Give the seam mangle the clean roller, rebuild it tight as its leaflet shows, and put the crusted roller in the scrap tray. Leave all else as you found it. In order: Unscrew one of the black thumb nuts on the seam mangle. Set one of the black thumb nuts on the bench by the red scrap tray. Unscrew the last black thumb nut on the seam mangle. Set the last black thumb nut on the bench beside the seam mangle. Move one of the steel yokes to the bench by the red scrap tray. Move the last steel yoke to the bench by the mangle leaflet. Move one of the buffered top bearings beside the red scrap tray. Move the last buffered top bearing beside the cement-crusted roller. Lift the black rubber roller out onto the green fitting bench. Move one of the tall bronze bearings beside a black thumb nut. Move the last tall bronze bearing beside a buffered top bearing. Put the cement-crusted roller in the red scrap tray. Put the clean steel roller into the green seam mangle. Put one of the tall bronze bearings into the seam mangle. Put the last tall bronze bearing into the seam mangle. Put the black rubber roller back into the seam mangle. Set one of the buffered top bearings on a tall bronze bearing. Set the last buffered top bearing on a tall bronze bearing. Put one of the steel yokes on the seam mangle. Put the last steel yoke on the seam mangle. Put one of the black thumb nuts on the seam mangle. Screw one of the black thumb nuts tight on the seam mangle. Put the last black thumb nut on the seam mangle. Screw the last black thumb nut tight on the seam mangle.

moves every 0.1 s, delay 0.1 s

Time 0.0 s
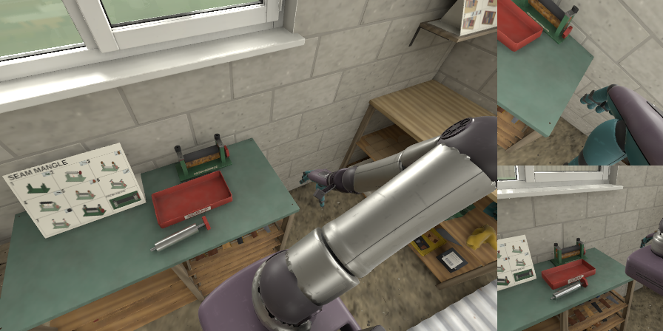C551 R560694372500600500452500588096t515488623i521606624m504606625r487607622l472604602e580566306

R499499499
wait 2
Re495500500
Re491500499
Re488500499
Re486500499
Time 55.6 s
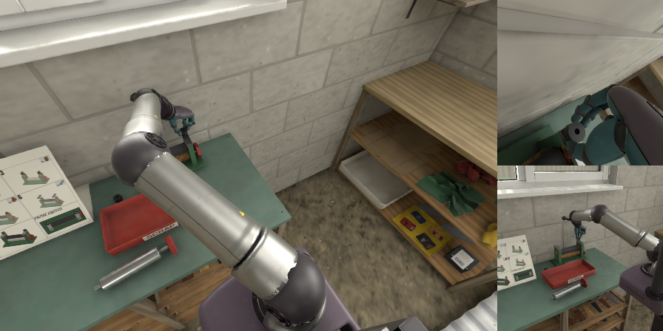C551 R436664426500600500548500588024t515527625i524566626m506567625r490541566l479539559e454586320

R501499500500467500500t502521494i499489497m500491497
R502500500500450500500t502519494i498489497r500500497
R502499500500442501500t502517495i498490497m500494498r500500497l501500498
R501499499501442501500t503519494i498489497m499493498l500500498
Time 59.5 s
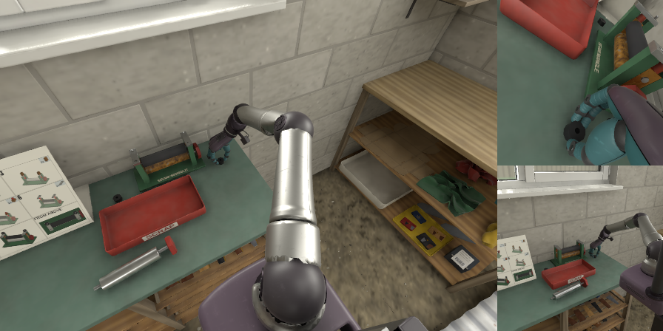C551 R470701418500600500406500465022t515529624i524566625m506565624r490543556l478542551e529608362

R500500499t502513497i499492498m500496499
Rt502509497i499494498m500497499
Rt500503500i500498500m500499500
R500500499500499500500t500499500i500501500m500501500
Rt500497500i500503500m500503500
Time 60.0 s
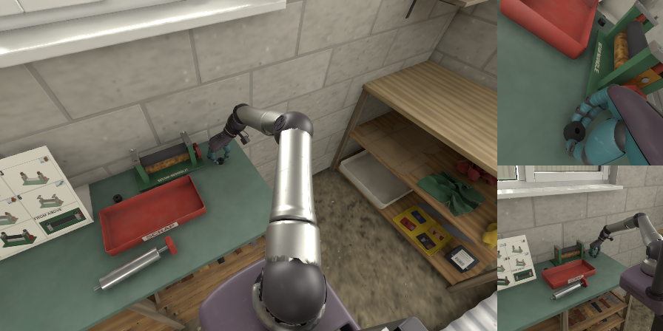C551 R470701418500600500406500465023t515528624i524566625m506565624r490543556l478542551e529608362

R500498499t500496500i500505500m500505500
R500490499t500493500i500507500m500508500r500499502l501498502
R500479499i500504500m500505501r500498506l500499503
R500467499500501500500t500497500r500499504l500499504
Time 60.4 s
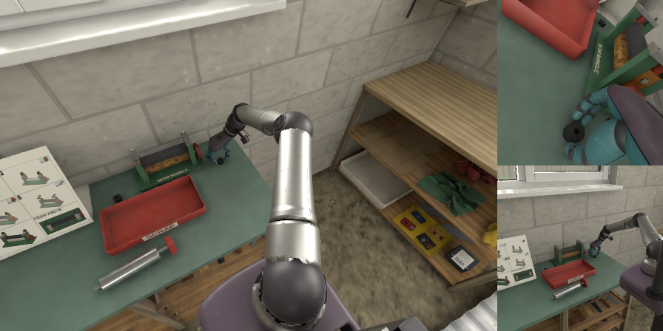C551 R470700418500600500407500464035t515523624i524572625m506572624r490542557l478541552e529608362

R500459499r500499503l500499503
R500454499r500500502l501498504
R500453499
R497453499r500500502l501499504
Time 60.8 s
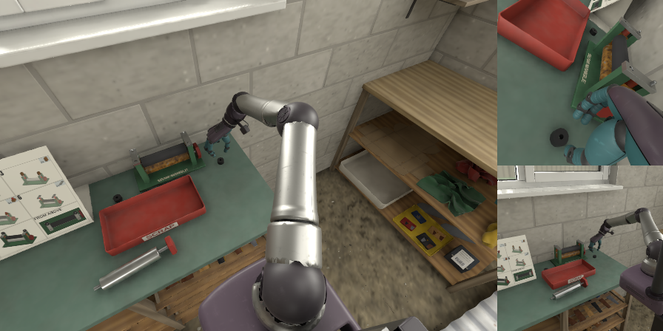C551 R470687418500600500406500465037t515521624i524573625m506573625r490541562l478539557e530599360

R492454499r500500502l500500502
R481456500500498500500r500500502
R470459500500496501500r500500502
R455465501500493501500
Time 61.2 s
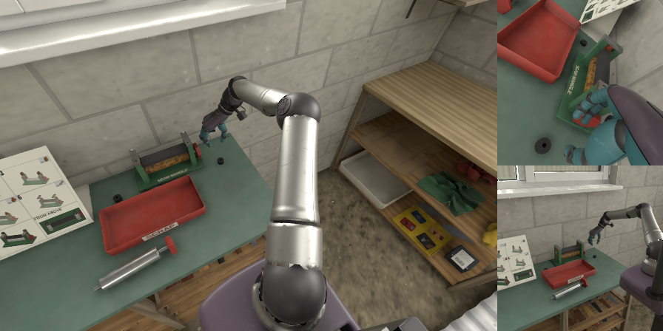C551 R466672419500600500407500464037t515521624i524573625m506573625r490541564l478539559e529591358

R445471501499492501500
R440477501499492501500r500499501
R443482501499492501500
R457492500
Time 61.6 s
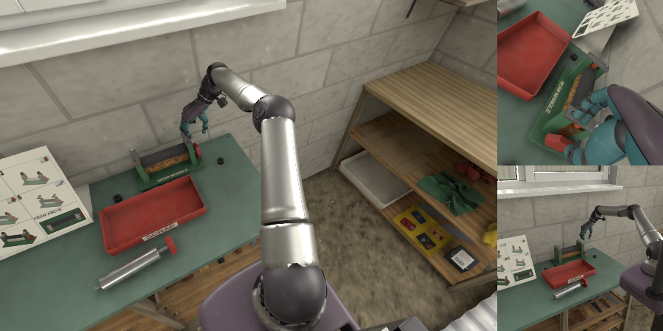C551 R448662419499600499410499456037t515521624i524573625m506573625r490540566l478539559e515594359

R472501499500496500500
R487505499
hold
hold
